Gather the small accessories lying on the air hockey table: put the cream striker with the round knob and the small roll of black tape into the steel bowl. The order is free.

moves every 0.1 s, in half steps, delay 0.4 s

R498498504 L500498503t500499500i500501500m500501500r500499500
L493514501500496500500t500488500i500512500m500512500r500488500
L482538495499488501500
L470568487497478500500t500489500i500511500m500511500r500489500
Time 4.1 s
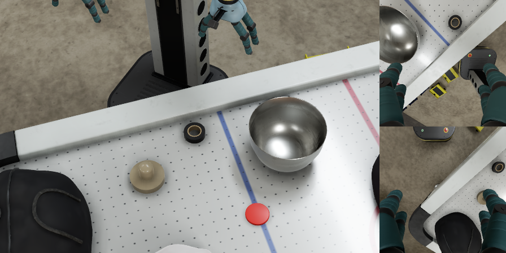C554 R418773552500600500587500451112t519434631i519566631m481566631r481434631e385712622 L513785533500600500412500548112t519566631i519434631m481434631r481566631e559731594

R500500503 L460594482497470500500t500491500i500510500m500510500r500490500
L453614478496464501500t500492501i500512502m500512502r500488502
L449624476496462501500t500496500i500504500m500504500r500496500
L446628476494460500500t500494500i500509500m500509500r500491500
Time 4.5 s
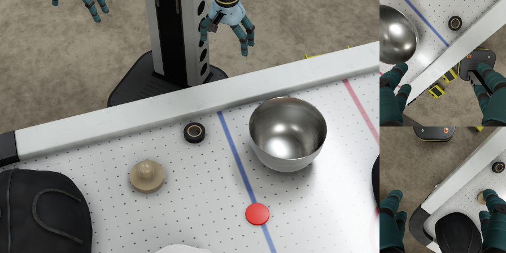C554 R418773553500600500587500451112t519434631i519566631m481566631r481434631e385712622 L511788532500600500411500545095t519555631i519444631m481444631r481556631e559732593

L445628475493460501500t500483499i500525498m500525498r500475498
L445628475493458501500t500495500i500507500m500507500r500493500
L445630475493458501500t500506499i500493499m500493499r500507499
L446632476493458501500
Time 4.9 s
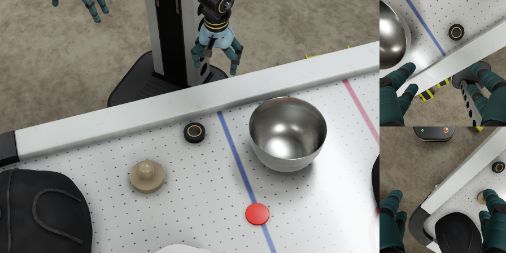C554 R418773552500600500587500451112t519434631i519566631m481566631r481434631e385712622 L504806528500600499404500528078t519548632i519453632m481453632r481547632e557742586

L447634477494460500500
L454630479494462500500
L463622483494468500500
L472604487494476500500
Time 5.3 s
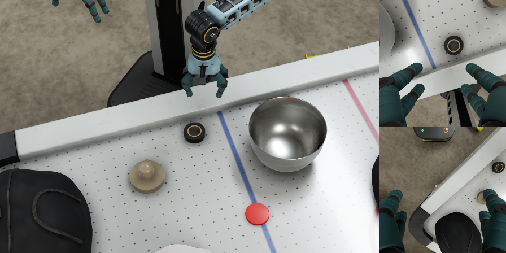C554 R418773552500600500587500451112t519434631i519566631m481566631r481434631e385712622 L496827523500600496400500505067t519544631i519460632m481460632r481540632e552762578

L482584492
L490556495
hold
hold
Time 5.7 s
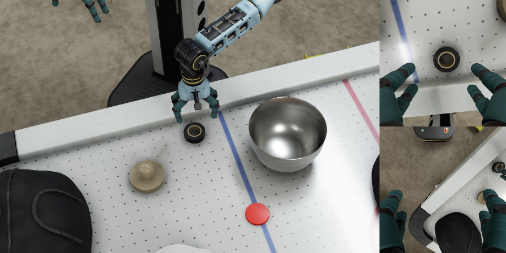C554 R418773552500600500587500451112t519434631i519566631m481566631r481434631e385712622 L489847519501600495401500485079t519548631i519453631m481453631r481547631e543778576

hold
hold
hold
hold
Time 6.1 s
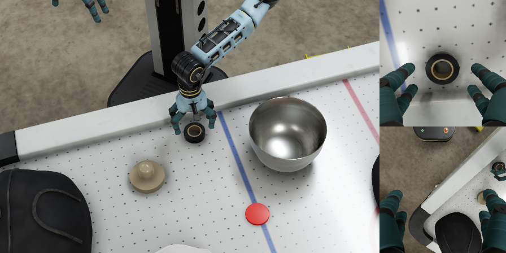C554 R418773552500600500587500451112t519434631i519566631m481566631r481434631e385712622 L488856518501600494402500481079t519548631i519452631m481452631r481547631e539785576

hold
hold
L500496506
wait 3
L499500501t500498500i500501500m500501500r500499500
L501512499t500494500i500505500m500505500r500495500
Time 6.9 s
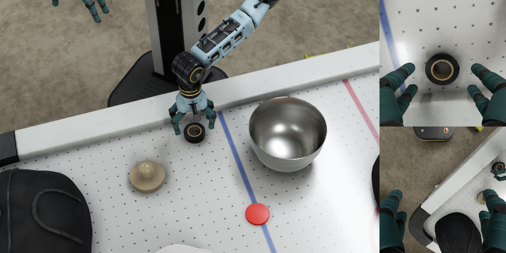C554 R418773552500600500587500451112t519434631i519566631m481566631r481434631e385712622 L488856518501600493402500481079t519548631i519452631m481452631r481547631e539785576

L503526497
L503536497t500494500i500505500m500505500r500495500
L501538499t500494500i500505500m500505500r500495500
L500534500t500494500i500505500m500505500r500495500
L500528500t500494500i500505500m500505500r500495500
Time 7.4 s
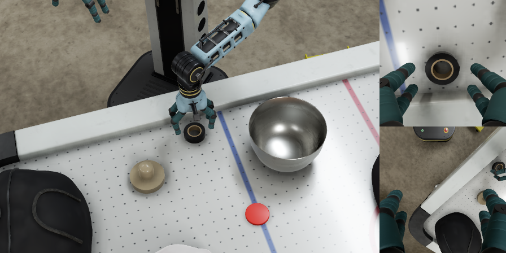C554 R418773552500600500587500451112t519434631i519566631m481566631r481434631e385712622 L488857518501600493402500481077t519546631i519453631m481453631r481547631e539785576

Lt500495500i500505500m500505500r500495500
L501508501t500495500i500505500m500505500r500495500
L500502503t500495500i500505500m500505500r500495500
Lt500495500i500505500m500505500r500495500
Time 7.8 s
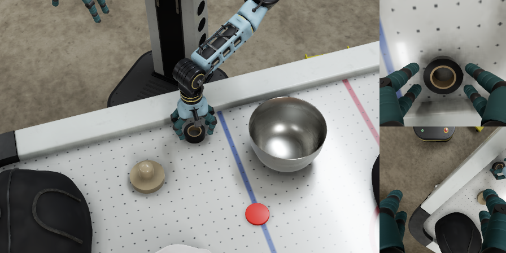C554 R418773552500600500587500451112t519434631i519566631m481566631r481434631e385712622 L488863517501600493402500481063t519539631i519459631m481459631r481541631e537787576

Lt500495500i500505500m500505500r500495500
Lt500495500i500505500m500505500r500495500
Lt500501500i500505500m500499500r500495500
Lt500499500i500501500m500501500r500499500
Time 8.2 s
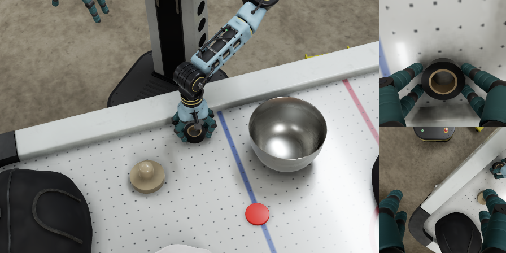C554 R418773552500600500587500451112t519434631i519566631m481566631r481434631e385712622 L488865517501600493402500481053t519533631i519464631m481464631r481536631e536788576

L500494503t500490498i500516497m500517497r500485497
L501476501t500479494i500530490m500532490r500471490e507484493
L506450500t500473490i500540483m500540483r500461483
L517422498i500538484m500539484
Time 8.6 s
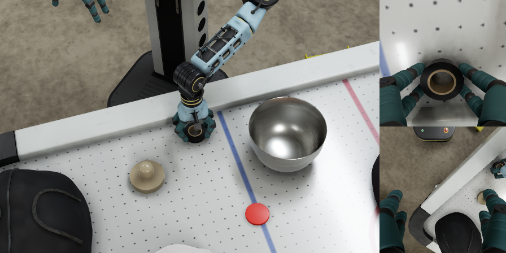C554 R418773552500600500587500451112t519434631i519566631m481566631r481434631e385712622 L488865517501600493402500481046t519530631i519468631m481467631r481531631e536788576

L533402495r500463484
L553390490
L570390485t499476492
L587398480
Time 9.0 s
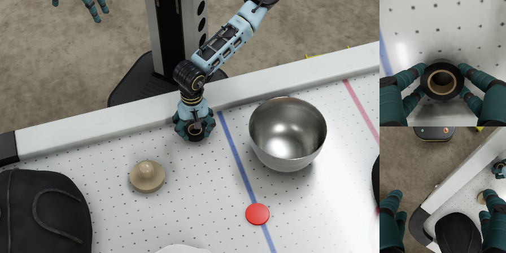C554 R418773552500600500587500451112t519434631i519566631m481566631r481434631e385712622 L488862517501600493402500481042t519528630i519470631m481469631r481529631e537786576

L599406478
L607418476
L616428473
L622440471
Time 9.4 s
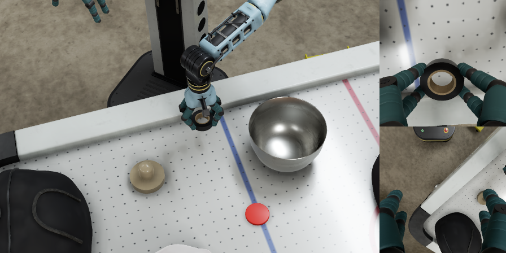C554 R418773552500600500587500451112t519434631i519566631m481566631r481434631e385712622 L496846515501600493402500481041t519527630i519470631m481469631r481529631e545777576

L626450470
L629462470
L632472470
L626484472
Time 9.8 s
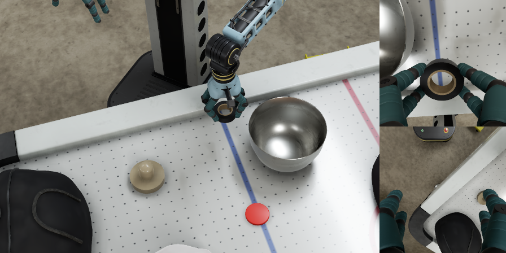C554 R418773552500600500587500451112t519434631i519566631m481566631r481434631e385712622 L512833511501600493402500481041t519527630i519470631m481469631r481529631e552763579

L615494475
L593500481
L569502487
L541502495
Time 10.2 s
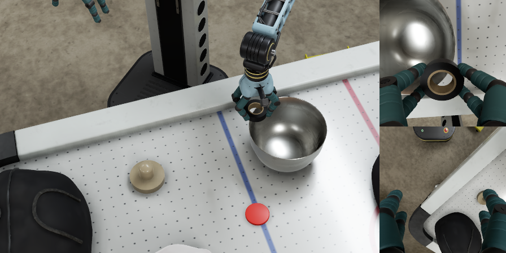C554 R418773552500600500587500451112t519434631i519566631m481566631r481434631e385712622 L532827506501600493402500481041t519527630i519470631m481469631r481529631e555754581

hold
hold
hold
hold
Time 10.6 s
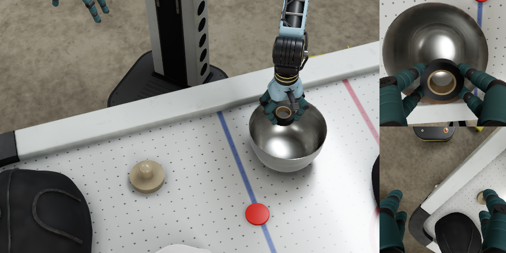C554 R418773552500600500587500451112t519434631i519566631m481566631r481434631e385712622 L549826502501600493402499481041t519527630i519470631m481469631r481529631e555755581

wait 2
L499524501
L499554501
L499586501
L497608503
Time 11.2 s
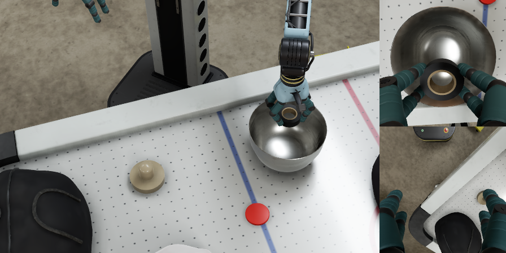C554 R418773552500600500587500451112t519434631i519566631m481566631r481434631e385712622 L551827502501600493402500481041t519527630i519470631m481469631r481529631e555755581

L497618503
L497620503
L497610503
L496596504
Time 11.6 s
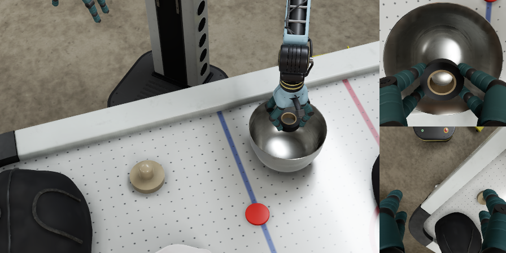C554 R418773553500600500587500451112t519434631i519566631m481566631r481434631e385712622 L551832501501600493402500481041t519527630i519470631m481469631r481529631e553760580

L497574503
L498554504
L498532504
hold
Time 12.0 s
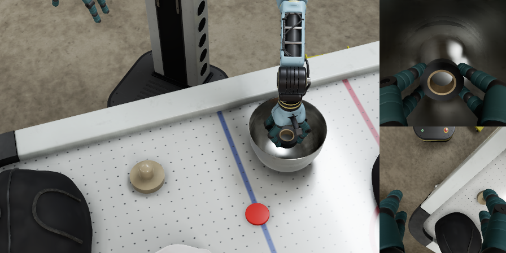C554 R418773552500600500587500451112t519434631i519566631m481566631r481434631e385712622 L551853501501600494402500481041t519527630i519470631m481469631r481529631e548773578

hold
hold
hold
Lt499482495i501530490m501530490r501471490
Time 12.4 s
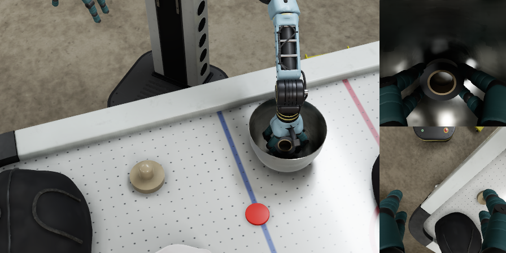C554 R418773552500600500587500451112t519434631i519566631m481566631r481434631e385712622 L551863501501600494402500481041t519527630i519470631m481469631r481529631e543779576

L500494503t500494499i500511498m500511498r500490498
L500492503t500501500i500499500m500499500r500501500
L500486503t500503500i500497500m500497500r500503500
L498464504t500504500i500495500m500495500r500505500
L498438504t500511500i500490500m500490500r500510500
L500402506t499511501r500510500e542436513
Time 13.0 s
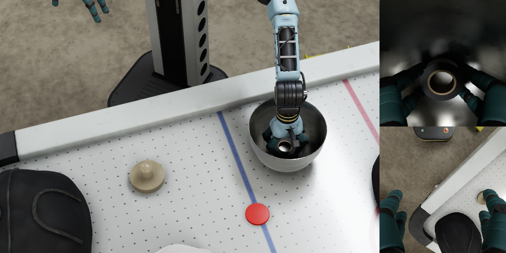C554 R418773552500600500587500451112t519434631i519566631m481566631r481434631e385712622 L551864501501600493402500481042t519528630i519470631m481469631r481529631e543780576

L498376504497502500500t499507501i500495500m500496500r500506500
L487360504494506500500r500502500
L470360503493510501500
L434384498493512501500m500501500
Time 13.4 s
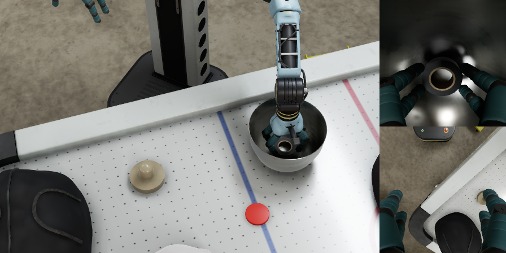C554 R418773552500600500587500451112t519434631i519566631m481566631r481434631e385712622 L551860501502600493402500481053t519533630i519464631m481463631r481534631e545777577

L400416493491512502500
L373450491490514501500
L359474487490514501500
L352488485489514502500
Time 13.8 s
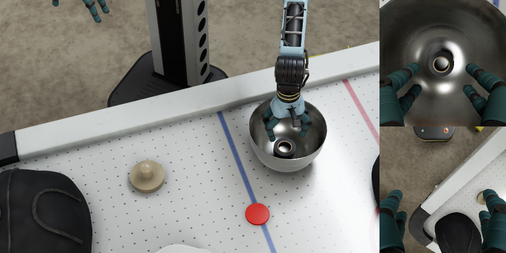C554 R418773552500600500587500451112t519434631i519566631m481566631r481434631e385712622 L550843501502600491402500483065t518541631i519459631m481459631r481540631e553762580

L351494484487514501500
L349496485487514501500
L349498485487514501500
L348502484487514501500
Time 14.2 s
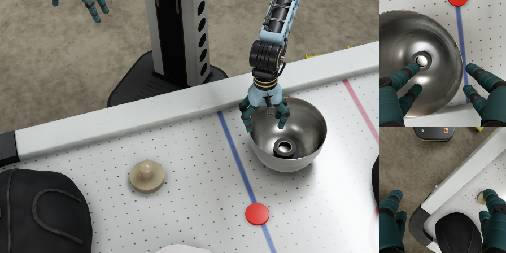C554 R418773552500600500587500451112t519434631i519566631m481566631r481434631e385712622 L532830499501599485400500491065t518540631i519459631m481459631r481540631e553760579

L348508484487514501500
L351516484487514501500
L351522484487514501500
L352528485487514501500e404538465
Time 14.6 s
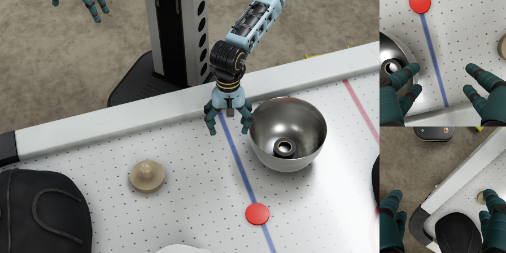C554 R418773552500600500587500451112t519434631i519566631m481566631r481434631e385712622 L509829495500598479400499498065t518540631i519459631m481459631r481540631e546771574

L355532485487514501500
L365540485487514501500
L382546483490514501500
L414548483492510500500
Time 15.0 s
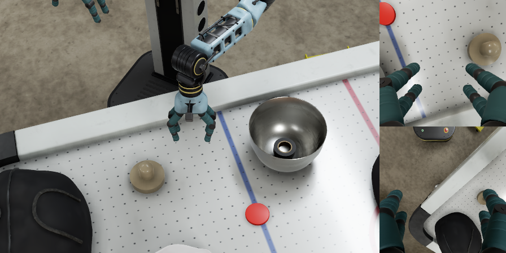C554 R418773552500600500587500451112t519434631i519566631m481566631r481434631e385712622 L485832492498596473400499506065t518540631i519459631m481459631r481540631e532781568

L447544486
L474532492
hold
L496506501499500501500
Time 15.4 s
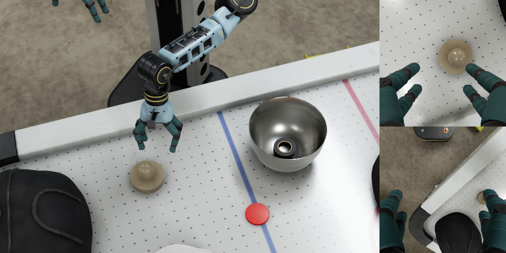C554 R418773552500600500587500451112t519434631i519566631m481566631r481434631e385712622 L463838488496595468401500513065t518540631i519459631m481459631r481540631e517786564

hold
hold
hold
L502514496t500496500i500505500m500505500r500495500
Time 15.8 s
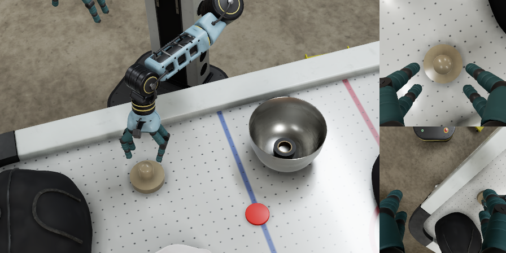C554 R418773552500600500587500451112t519434631i519566631m481566631r481434631e385712622 L456844486495594466401501516065t518540631i519459631m481459631r481540631e509788563

L502528490
L501540486t500496500i500505500m500505500r500495500
L498542486t500495500i500505500m500505500r500495500
L498542486t500495500i500505500m500505500r500495500
L496538490t500495500i500505500m500505500r500495500
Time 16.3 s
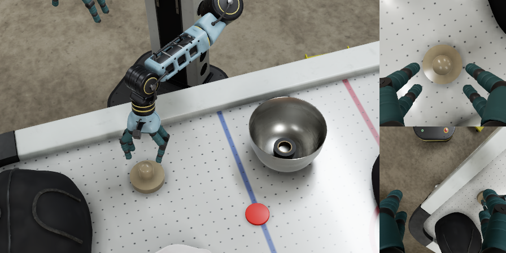C554 R418773552500600500587500451112t519434631i519566631m481566631r481434631e385712622 L456845486495594466401500515064t518540631i519460631m481460631r481540631e509788563

L498532491t500495500i500505500m500505500r500495500
L497526494t500495500i500505500m500505500r500495500
L499516496t500494500i500505500m500505500r500495500
Lt500494500i500505500m500505500r500495500
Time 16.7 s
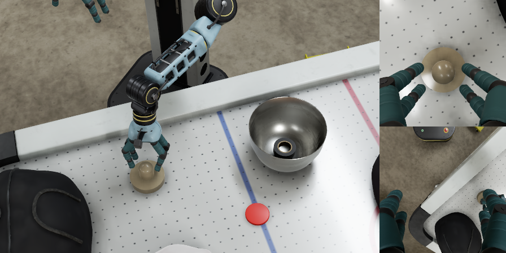C554 R418773552500600500587500451112t519434631i519566631m481566631r481434631e385712622 L456851483495594466401500515052t518534631i519466631m481466631r481534631e504789563

Lt500494500i500505500m500505500r500495500
Lt500494500i500505500m500505500r500495500
Lt500494500i500506500m500505500r500495500
Lt500494500i500505500m500505500r500495500
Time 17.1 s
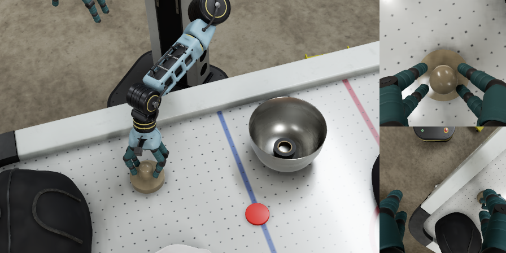C554 R418773552500600500587500451112t519434631i519566631m481566631r481434631e385712622 L456856481495594466401500515040t518528631i519471631m481471631r481528631e501789563

Lt500494500i500505500m500505500r500495500
Lt500494500i500506500m500502500r500495500
Lt500500499i500506500m500501500r500498500
Lt500494497i500508497m500509497r500493497
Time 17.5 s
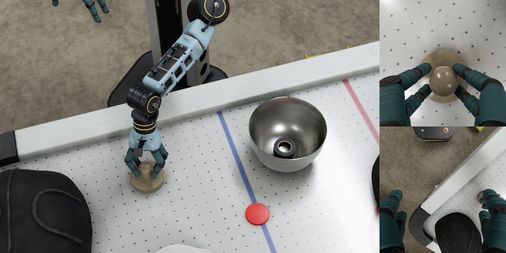C554 R418773552500600500587500451112t519434631i519566631m481566631r481434631e385712622 L456857481495594466401500515028t518521631i519477631m481477631r481523631e500789563

L501494504t500484493i500521490m500524490r500479491
L504474504t500475488i500532481m500535481r500467482
L510448505t500475487i500535479m500537479r500465480
L526416508
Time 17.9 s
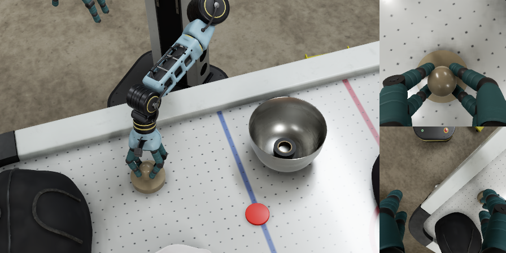C554 R418773552500600500587500451112t519434631i519566631m481566631r481434631e385712622 L456857481495594466401500515020t518517632i519481632m481478632r481520631e500789563

L547396514t499479489i500532481m500535480r500466480e574476495
L574392519e595470501
L597398523
L613410527
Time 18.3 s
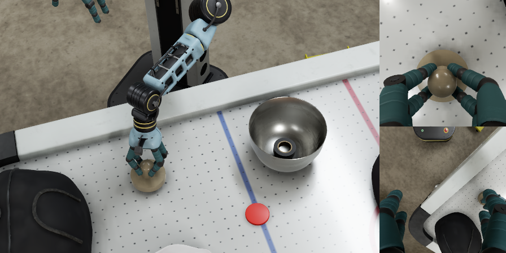C554 R418773552500600500587500451112t519434631i519566631m481566631r481434631e385712622 L457854481495594466401500515011t519512629i519485630m481482630r481517630e502789563

L623422529
L629430529
L633436531
L636442531
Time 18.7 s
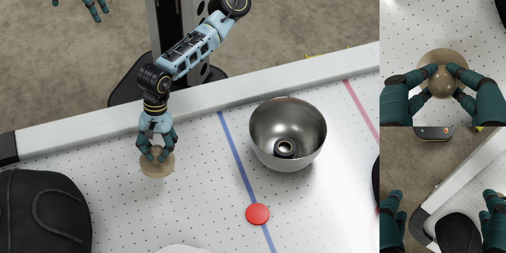C554 R418773552500600500587500451112t519434631i519566631m481566631r481434631e385712622 L464840483495594466401500515009t520511629i519486630m481482630r481517630e516785563

L637448533
L640456533
L643462533
L643468533
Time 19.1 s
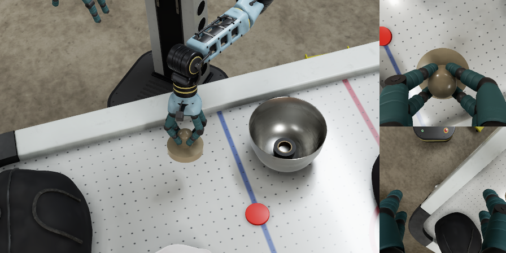C554 R418773552500600500587500451112t519434631i519566631m481566631r481434631e385712622 L486827487495594465401500515009t520511629i519486630m481482630r481517630e535778568

L643474533e544350546
L641482531e525364542
L644490531
L641496531
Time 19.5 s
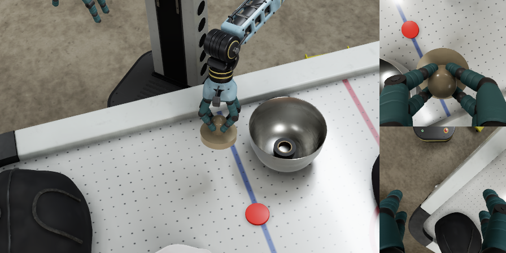C554 R418773552500600500587500451112t519434631i519566631m481566631r481434631e385712622 L508820492495594466401500515009t520511629i519486630m481482630r481517630e551764577

L632500529
L606502525
L577502520
L546500512
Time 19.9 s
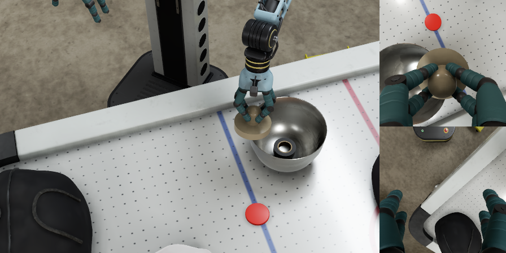C554 R418773552500600500587500451112t519434631i519566631m481566631r481434631e385712622 L530818497494594466401500516009t520511629i519486630m481482630r481517630e557741585

hold
L508498506
hold
hold
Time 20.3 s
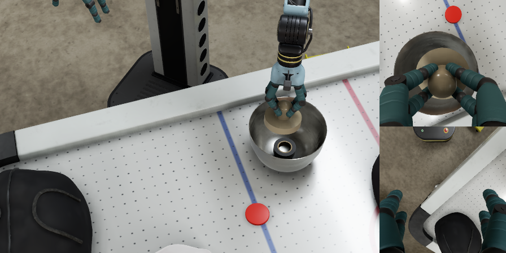C554 R419773552500600500587500451112t519434631i519566631m481566631r481434631e385712622 L549819501494594466401500516009t520511629i519486630m481482630r481517630e558734590

hold
hold
L498522504
L498548504
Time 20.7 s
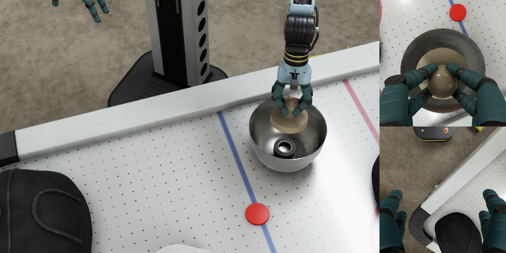C554 R418773552500600500587500451112t519434631i519566631m481566631r481434631e385712622 L552819502495594466401500516009t520511629i519486630m481482630r481517630e558734590

L498576504
L498594504
L498602507
L498604507
L497592506
